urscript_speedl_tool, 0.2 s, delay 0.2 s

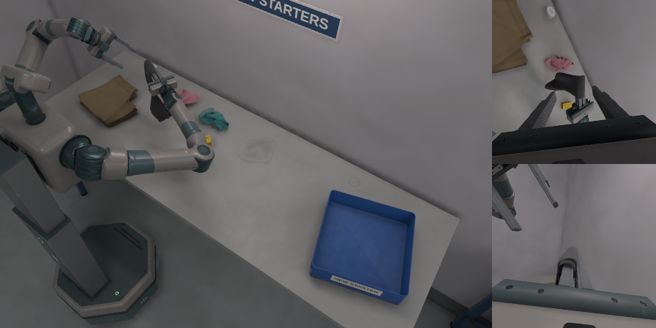R -441 1201 1568, -52 -14 85, 85 0 52, 4. L -528 1112 1514, 55 77 33, 66 -64 40, 90. Base. Camera 1565, 2 78 63, 100 -2 0

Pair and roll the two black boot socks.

speedl(in_tool([0.000, 0.000, 0.000, 0.00, 0.00, 0.00]), a=5) # right
rq_move(255) # right
speedl(in_tool([-0.002, -0.001, -0.001, 0.00, 0.00, 0.00]), a=5) # left
rq_move(77) # left
set_base([0.000, 0.000, 0.00])
